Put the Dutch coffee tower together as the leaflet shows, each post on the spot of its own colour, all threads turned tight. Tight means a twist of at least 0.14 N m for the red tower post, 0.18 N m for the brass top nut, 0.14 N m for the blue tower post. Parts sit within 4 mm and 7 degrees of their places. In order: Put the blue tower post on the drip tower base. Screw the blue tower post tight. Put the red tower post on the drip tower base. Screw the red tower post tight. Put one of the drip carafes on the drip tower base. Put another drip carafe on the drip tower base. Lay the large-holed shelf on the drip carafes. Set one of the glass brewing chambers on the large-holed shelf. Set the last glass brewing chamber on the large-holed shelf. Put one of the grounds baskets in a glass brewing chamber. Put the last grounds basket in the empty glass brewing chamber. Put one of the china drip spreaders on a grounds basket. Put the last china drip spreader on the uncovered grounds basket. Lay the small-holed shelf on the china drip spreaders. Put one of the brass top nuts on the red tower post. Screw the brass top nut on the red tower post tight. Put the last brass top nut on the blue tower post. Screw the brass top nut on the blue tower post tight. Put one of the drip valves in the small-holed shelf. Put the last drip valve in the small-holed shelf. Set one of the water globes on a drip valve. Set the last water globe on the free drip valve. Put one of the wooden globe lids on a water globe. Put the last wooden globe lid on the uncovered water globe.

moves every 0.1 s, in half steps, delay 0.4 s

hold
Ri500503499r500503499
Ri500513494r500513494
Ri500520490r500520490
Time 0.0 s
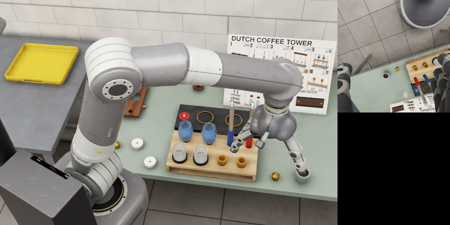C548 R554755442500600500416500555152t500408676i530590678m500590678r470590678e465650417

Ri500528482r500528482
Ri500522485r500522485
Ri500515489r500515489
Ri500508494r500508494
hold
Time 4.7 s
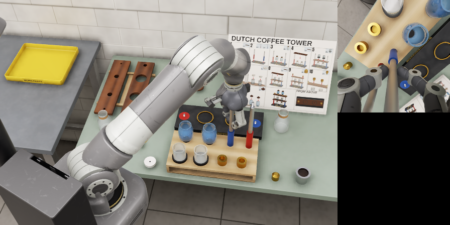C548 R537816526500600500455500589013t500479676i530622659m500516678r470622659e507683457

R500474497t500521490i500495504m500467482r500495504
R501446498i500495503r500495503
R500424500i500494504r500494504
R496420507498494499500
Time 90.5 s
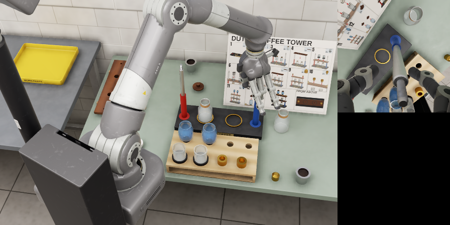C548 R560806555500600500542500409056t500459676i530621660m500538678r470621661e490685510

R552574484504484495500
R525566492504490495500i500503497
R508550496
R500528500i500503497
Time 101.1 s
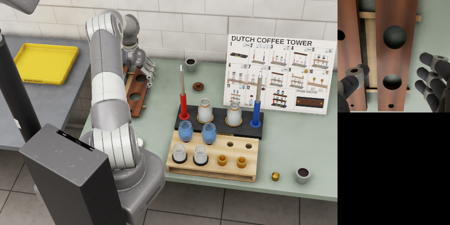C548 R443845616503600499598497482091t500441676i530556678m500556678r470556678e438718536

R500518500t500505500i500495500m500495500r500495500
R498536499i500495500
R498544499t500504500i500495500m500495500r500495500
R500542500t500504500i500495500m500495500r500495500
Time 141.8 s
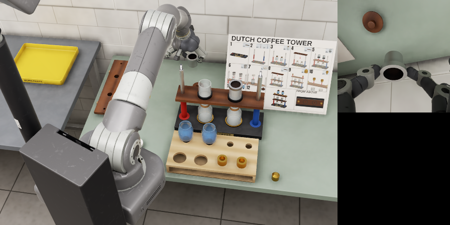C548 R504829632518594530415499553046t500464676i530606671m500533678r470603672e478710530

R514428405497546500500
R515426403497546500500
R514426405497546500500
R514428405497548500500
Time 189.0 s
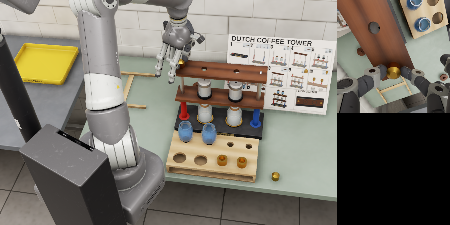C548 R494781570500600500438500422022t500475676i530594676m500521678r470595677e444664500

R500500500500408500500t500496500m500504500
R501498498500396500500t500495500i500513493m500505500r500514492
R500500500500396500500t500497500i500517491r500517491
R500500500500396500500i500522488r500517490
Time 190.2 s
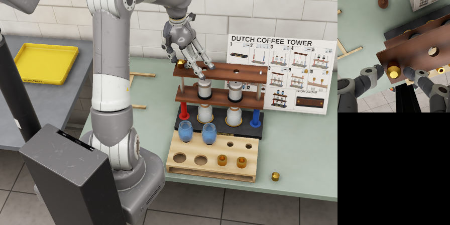C548 R494781570501600500586499449036t500469676i530618663m500528678r470616665e456660494

R500500500500396500500i500504496r500505495
R500500500500398500500
R500500500499396502500r500504496
R500500500499396502500i500505496
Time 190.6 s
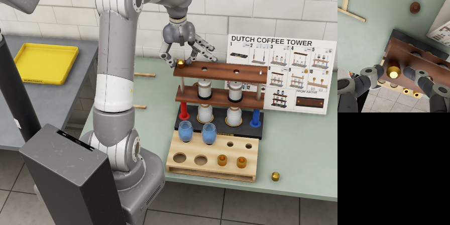C548 R494781570500600500596500527036t500469676i530622660m500528678r470620661e462660492

R500500500500396500500
R501500498500396500500i500503497
R501500498500396500500
R500500500500396500500r500505496
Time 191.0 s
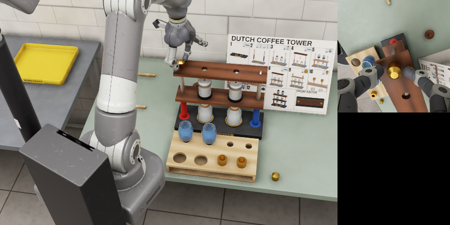C548 R494781570500600500548500588036t500469676i530622660m500528678r470620661e467660491

R500500500499396502500
R500500500499396502500
R502500501500404500500r500501499
R500500500500442500500
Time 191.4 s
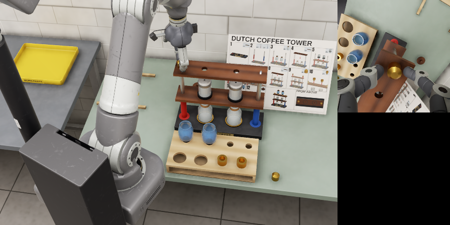C548 R494781570500600500470500595036t500469676i530625656m500528678r470621660e471660489

hold
R500500500500498500500
R500500500
Rt500505500m500496500
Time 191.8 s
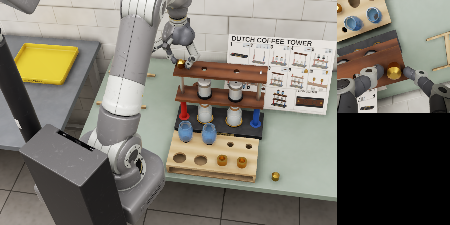C548 R494781570500600500411500546036t500469676i530625656m500528678r470625657e476661487

R500498500500502500500m500495500
R499500502500504500500t500505500m500495500
Rt500505500m500495500
R500500500500504500500t500505500m500495500
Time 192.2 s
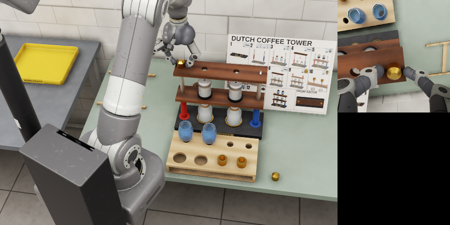C548 R494781570500600500408500538036t500469676i530625656m500528678r470625657e477661487

R500498500500512500500t500501500m500499500
R498500499500526500500t500503499i500498502m500494498r500498502
R500500500500558500500t500507497i500493506m500489496r500495505
R500500500500588500500t500510496m500485494r500493506
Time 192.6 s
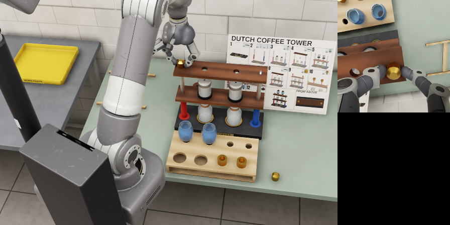C548 R494781570500600500408500540025t500474676i530625656m500523678r470625657e477661488

R500500500500602500500i500492506r500492507
R501498498500606500500t500510497i500492506m500485495r500492506
R501498498500606500500i500492506r500492506
R500498500500604500500i500492505r500492506
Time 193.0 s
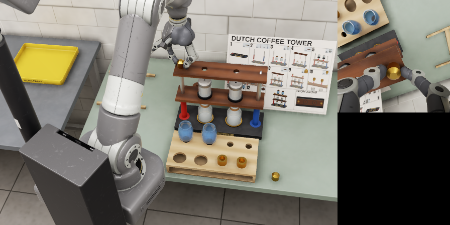C548 R493781570500600500427500568023t500475676i530622660m500522678r470622659e475661488

R500498500500606500500i500492505r500492505
R500498500500606500500i500492505r500493504
R501498498498604499500i500492505r500497502
R500498497498604499500i500492505r500495503
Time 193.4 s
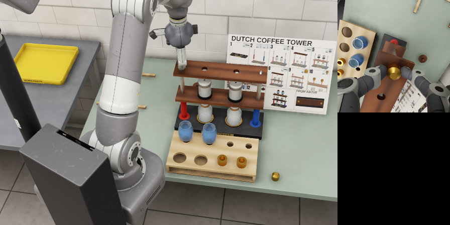C548 R493781570499600500499500600022t500476676i530613667m500522678r470613667e471660490

R498498499500606500500i500492504r500494503
R500498497501604498500r500497502
R500498497500604500500r500498501
R498498499500606500500i500497501r500498501
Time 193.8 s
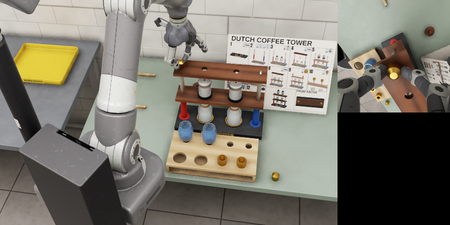C548 R494781570500600500572501570022t500476676i530603672m500522678r470606671e466660491

R498498499500606500500r500499500
R500498497500604500500r500499500
R500498497500604500500r500498500
R498498499500606500500
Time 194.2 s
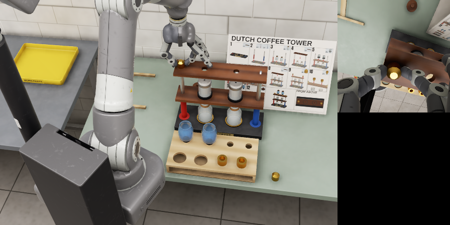C548 R494781570500600500600500496022t500476676i530596676m500522678r470602674e461660493

R498498499500606500500r500496502
R498498499500604500500
R498498499500604500500
R498498499500606500500
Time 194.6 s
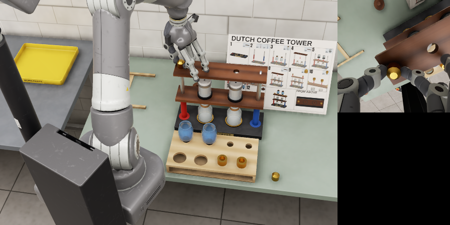C548 R494781570500600500566500425022t500476676i530595676m500522678r470599674e456661495

R497498500500606500500
R497498500500598500500
R497498500500560500500
R497498500500520500500
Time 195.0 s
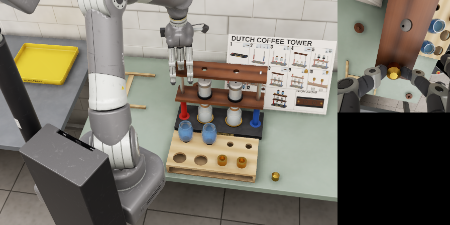C548 R494781570500600500491500400022t500476676i530595676m500522678r470596676e450662497

hold
hold
R497498500500496500500t500507497m500489496r500499500
R497498500500492500500t500502499m500496499
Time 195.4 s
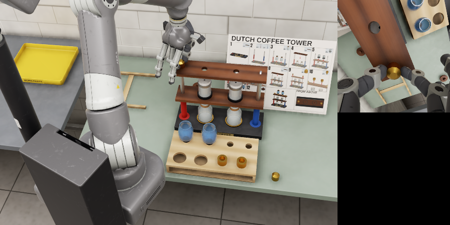C548 R494781570500600500438500422022t500476676i530595676m500522678r470596676e444664500

R499498502500480500500t500499500m500501500r500501500
R499498502500464500500t500498500m500502500r500501500
R500500500500434500500t500497500m500503500
R501500498500408500500t500496500m500504500
R503500497500396500500t500496500i500514493m500505500r500514492
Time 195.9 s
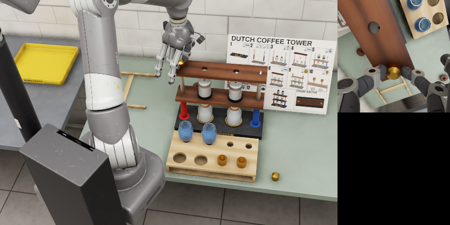C548 R494781570500600500439500421023t500475676i530595676m500522678r470595676e444664500

R501500498500394500500i500520489r500520487
R500500500500396500500i500522486m500502500r500520487
R500498500500396500500i500516489r500516489
R500498500500396500500i500512491r500510493
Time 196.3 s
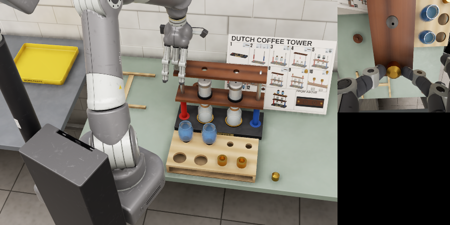C548 R493781570500600500482500402029t500472676i530595676m500525678r470596676e448663498

R500500500499396502500i500508494r500507494
R500500500499396502500
R500500500502396501500r500502498
R501500498502396501500r500503497
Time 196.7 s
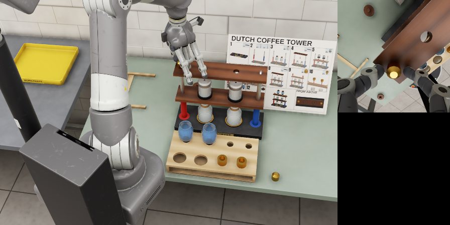C548 R494781570501600500559500419035t500470676i530616663m500528678r470617663e454661495

R501500498500396500500r500503497
R500500500500396500500r500505496
R500500500500396500500
R500500500500398500500r500505496
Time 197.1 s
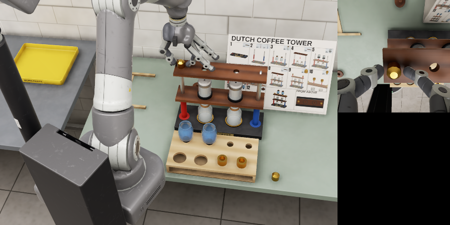C548 R494781570500600500599500487035t500470676i530624657m500528678r470620661e459660493

R500500500500396500500r500504496
R500500500499396502500r500502498
R500498500499396502500
R500500500500396500500
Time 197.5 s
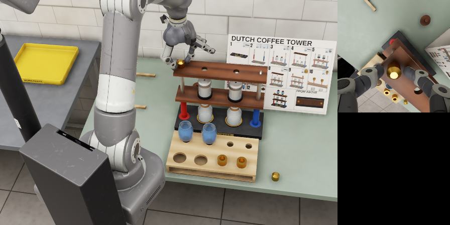C548 R494781570500600500578500562035t500470676i530624657m500528678r470622660e464660491

R501500498500396500500
R501500498500396500500
R500500500500396500500
R500500500500396500500
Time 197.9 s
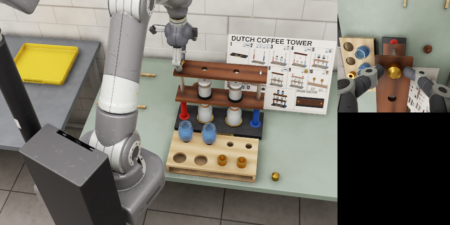C548 R494781570500600500510500600035t500470676i530624657m500528678r470625657e469660490

R500500500500404500500
R500500500500440500500
hold
hold
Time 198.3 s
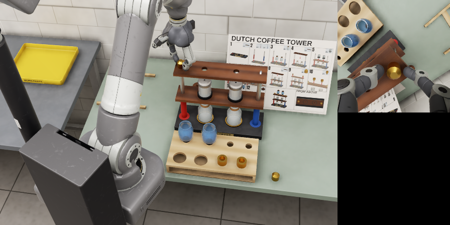C548 R494781570500600500435500576035t500470676i530624657m500528678r470625657e474660488

hold
Rt500505500m500495500
R500500500500504500500
Rt500506500m500495500
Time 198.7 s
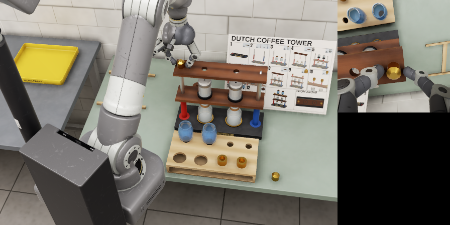C548 R494781570500600500407500538035t500470676i530624657m500528678r470625657e477661487

R500500500500504500500t500506500m500494500
R500500500500512500500t500501500m500495500
R500500500500526500500t500501499m500498499
R500500500500558500500t500505498i500499501m500493497r500497502
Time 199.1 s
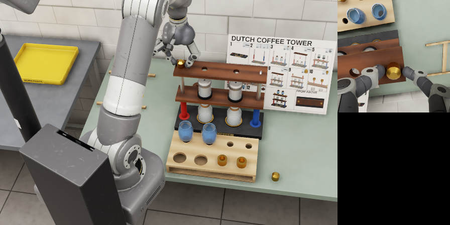C548 R494781570500600500408500539030t500472676i530624657m500525678r470625657e477661487

R501500498500588500500t500509497i500495504m500488495r500493506
R500498500500602500500t500511497i500491508m500485495r500493506
R500498500500606500500r500492506
R500498500500606500500t500510497i500492506r500492506
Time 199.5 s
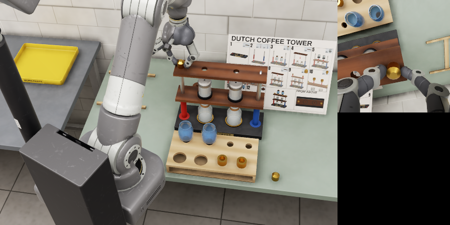C548 R493781570500600500413500549025t500474676i530624657m500523679r470625657e476661488

R498498499500604500500i500492506r500492506
R500498500500604500500i500492506m500485495r500492505
R500498500500606500500i500492505r500492505
R500498500500606500500i500496503r500492505
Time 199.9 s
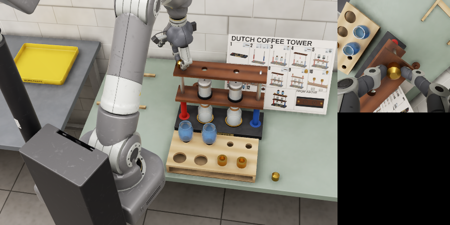C548 R494781570500600500469500595022t500476676i530617663m500522678r470618663e472660489

R498498499500606500500r500492505
R498498499500604500500i500498501r500492505
R498498499500604500500i500500499r500493503
R498500499498606499500
